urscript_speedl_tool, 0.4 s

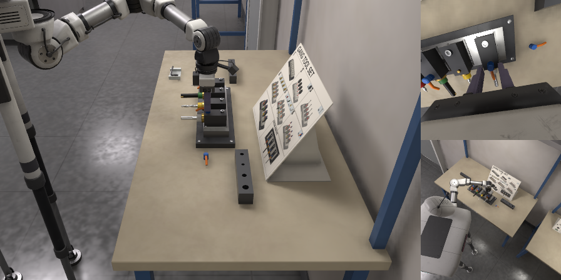R -12 629 1099, 0 100 0, 0 0 -100, 32. Base. Camera 1610, 0 57 82, 100 0 0

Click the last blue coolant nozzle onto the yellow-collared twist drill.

speedl(in_tool([0.000, 0.083, -0.055, 0.00, 0.00, 0.81]), a=5)
rq_move(172)
set_base([0.000, 0.000, 0.000])
